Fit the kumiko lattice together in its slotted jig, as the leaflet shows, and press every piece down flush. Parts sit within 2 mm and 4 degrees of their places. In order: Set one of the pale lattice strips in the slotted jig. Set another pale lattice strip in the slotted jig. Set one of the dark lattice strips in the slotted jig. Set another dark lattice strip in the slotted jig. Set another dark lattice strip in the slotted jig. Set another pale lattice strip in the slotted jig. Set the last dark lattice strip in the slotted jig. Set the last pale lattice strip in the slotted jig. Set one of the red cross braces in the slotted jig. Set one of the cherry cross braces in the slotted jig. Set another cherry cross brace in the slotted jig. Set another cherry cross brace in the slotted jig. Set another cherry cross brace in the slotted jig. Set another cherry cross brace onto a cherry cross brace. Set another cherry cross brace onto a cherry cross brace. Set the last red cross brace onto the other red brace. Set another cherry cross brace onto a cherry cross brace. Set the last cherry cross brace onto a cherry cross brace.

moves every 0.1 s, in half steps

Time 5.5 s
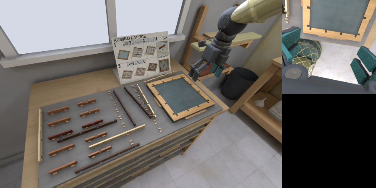C546 R578589370500600500595500533112e613455284

hold
B504500506
B515500520
R496502503 B529501537
R489506508 B540502551
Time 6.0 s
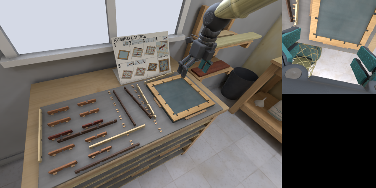C546 R565588375499600500592501538112e606454292

B546502558
B546502558
B540502552
B530501539
B517501520
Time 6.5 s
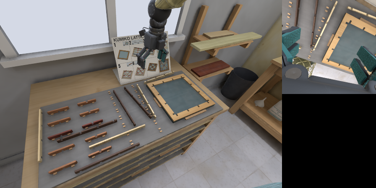C546 R517589390501600499583500556112e575455315

R507496495
R512494495
hold
R496502503
hold
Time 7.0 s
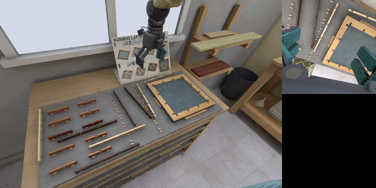C546 R517589390500600499583500556112e574455317

hold
hold
hold
hold
R499506493500504500460
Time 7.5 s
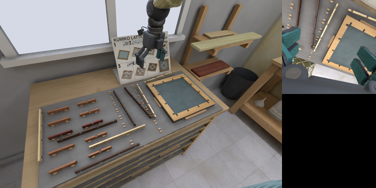C546 R517589390500600499583500556112e574455317

R500518482500512500460
R500544469500520500460
R498572459500526500460
R498592468500522500460
R498600481500512500471
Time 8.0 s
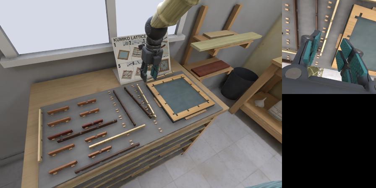C546 R517604382500600499591500541045e565457317

R500606491500504500500
R501604498
R501596498
R501582498
R501554498
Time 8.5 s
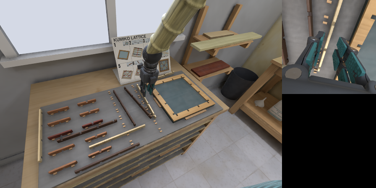C546 R517632381500600499592500539030e554470331

R500526500
R498508499
hold
hold
hold
R501510498
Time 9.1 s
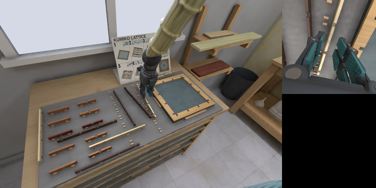C546 R517634381500600499592500539030e552472333

R501522498
R503534499
R502542501
R500538500500502500500
R498528499
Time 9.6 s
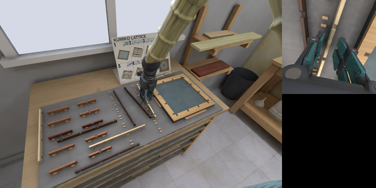C546 R518643381500600499592500539030e549478338

R501514498
R501506498
R500502500
hold
R500500500500500500470
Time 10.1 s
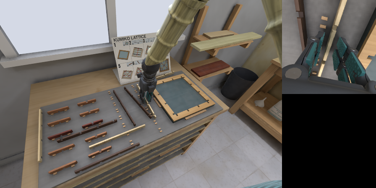C546 R517645381500600499592500538030e548479339

hold
hold
hold
hold
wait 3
R498488499
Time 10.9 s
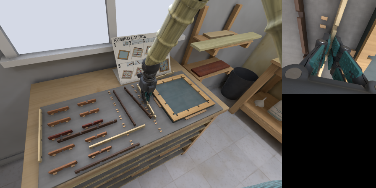C546 R518645381500600499592500538007e549479339

R500474500
R503446499500502500500
R508426502500506500500
R526432511500522500500
R546454521500538500500
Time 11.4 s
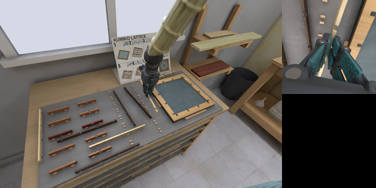C546 R520631382500600500595500531007e554470331

R564480532498554499500
R577494538499566497500
R581500540501570498500
R581498538501570498500
R583498539501570498500
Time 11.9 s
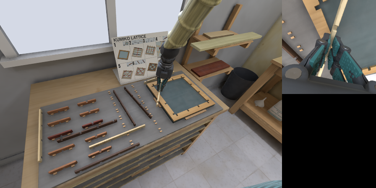C546 R540629392500600499596500472007e558469332

R583500539501572498500
R583500539501572498500
R581500538501570498500
R574506535500562500500
R562514529500552500500
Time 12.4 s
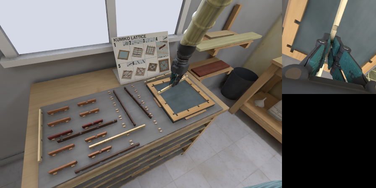C546 R562629403499600499559499420007e560472336

R542528519501534498500
R521540508501518498500
R505534503
R500520500502502501500
R501508498
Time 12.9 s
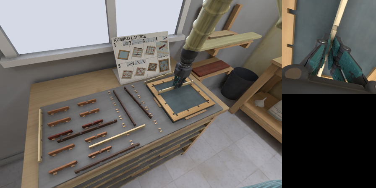C546 R568637406500600499544499410007e560477343

hold
hold
hold
hold
R498504499
R497508501
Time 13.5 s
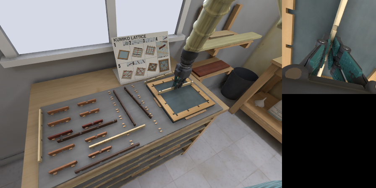C546 R568638406499600499544500410007e560478343

R499510502
R499508502
R500508500
R499508497
R498512499
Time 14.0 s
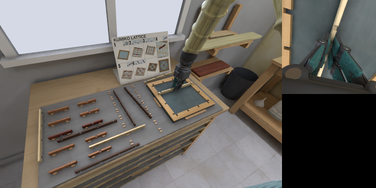C546 R568640406499600499544500410007e560479345

R500512500
R500510500
R500500500
hold
hold
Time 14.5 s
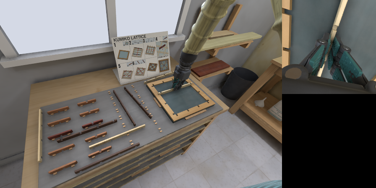C546 R568641406499600499544500410007e560480346

hold
hold
hold
R498500499500500500511
hold
hold
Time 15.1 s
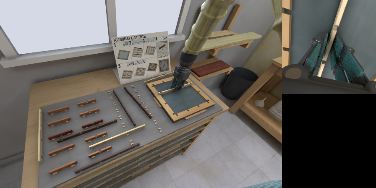C546 R568641406499600499544500410019e560480346

R500498500
R500496500
R500488500
R497474501
R494458508501498498500
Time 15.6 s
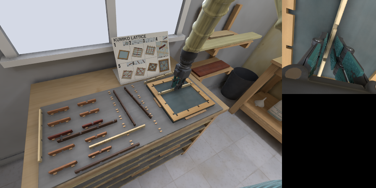C546 R567637406499600499544500410019e560478344

R485452521501498498512
R465466547500496500500
R447486574498492499500
R435500595498490499500
R430504599500490500500
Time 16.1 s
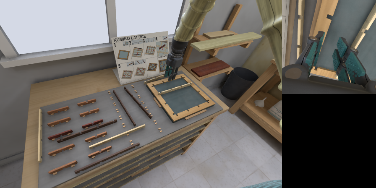C546 R555632424500600499550499413031e552482344

R435506590502492501500
R448510572502492501500
R468510547
R485508521
R495502506
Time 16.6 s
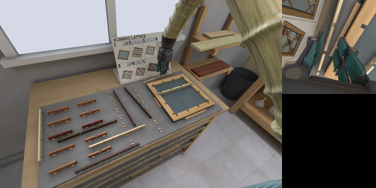C546 R545634438500600499554499416031e547494351

hold
hold
hold
R501510498
R501522498
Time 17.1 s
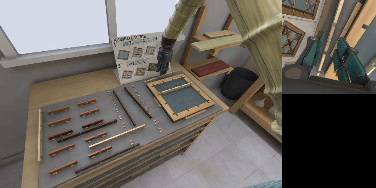C546 R545635438500600499554499416031e547494352

R499536497
R499542497
R501538498
R500526500
R500516500
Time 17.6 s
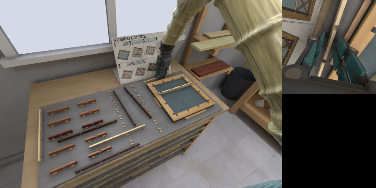C546 R545645438500600499554499416031e547499356

R500508500
hold
hold
R501498498500500500470
hold
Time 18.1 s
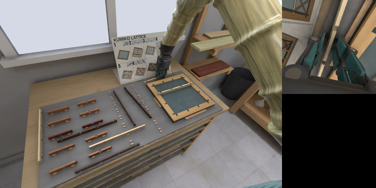C546 R545645438500600499554499416021e547500356

hold
hold
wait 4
R498488499
R498474499
R501446498
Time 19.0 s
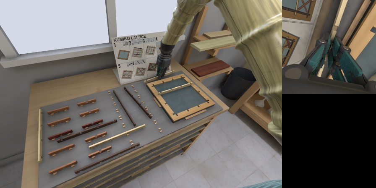C546 R545644438500600499554499416007e547498355

R503428495
R509430482
R521452463500502500500
R539476435500504500500
R555492411498506499500
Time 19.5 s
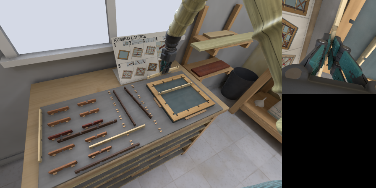C546 R550629430500600500553500415007e550485346

R566498394498506499500
R569498389498508499500
R570498387498508499500
R568500391498506499500
R563506402498506499500
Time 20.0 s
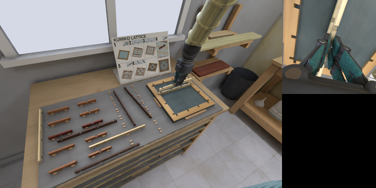C546 R568629401500600500547500412007e561470335

R553516417498506499500
R533530447
R515542474
R504536491
R502522496
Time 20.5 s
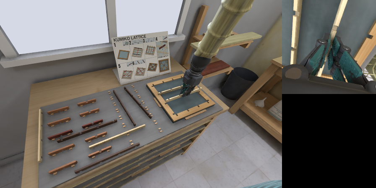C546 R577636388500600499545499411007e568470338

hold
hold
R498500499
hold
hold
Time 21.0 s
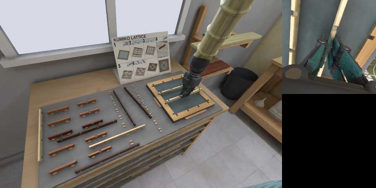C546 R577637388500600499545499411007e568471339

hold
hold
R500498500
hold
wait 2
R499500497
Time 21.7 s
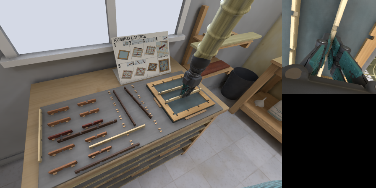C546 R577637388500600499545499411007e568471339

R499506497502502501500
R498508499
R500510500
R500510500
R500508500
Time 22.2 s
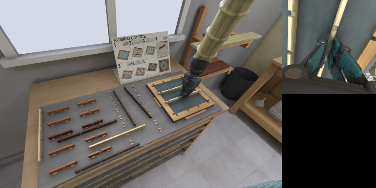C546 R577640388499600500544500410007e569472340

R500508500
R499510497
R499510497
R500508500
R500500500
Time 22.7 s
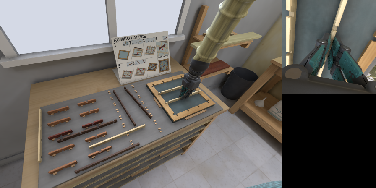C546 R577641388500600500544500410007e570473342

hold
hold
hold
hold
hold
R498500499500500500511
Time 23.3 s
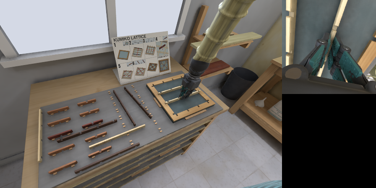C546 R577641388500600500544500410008e569473342

hold
hold
hold
R501494498
R501484498
R496470498500498500500
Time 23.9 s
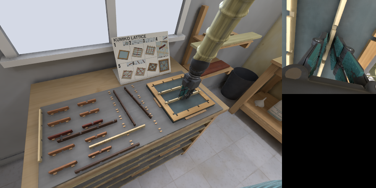C546 R577640388500600500544500410019e569472341

R490456497500494500500
R475454496500484500512
R452470494500468500500
R428488491500450500500
R410498488498438499500
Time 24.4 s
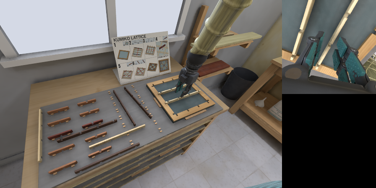C546 R567631386499600500564500423031e566466332

R402500485500434500500
R401500484500432500500
R402498487500432500500
R402500487500432500500
R400500486499432502500
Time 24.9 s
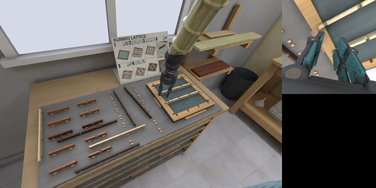C546 R541631382501600500597499477031e557467329

R400500486499432502500
R401500484499432502500
R400500486499432502500
R406502487500434500500
R419508488500442500500
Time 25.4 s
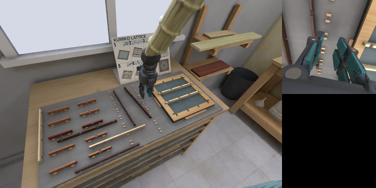C546 R514632378501600500592499540031e550471329

R437512491499456502500
R462510495499474502500
R484506496499488502500
R495502497
hold
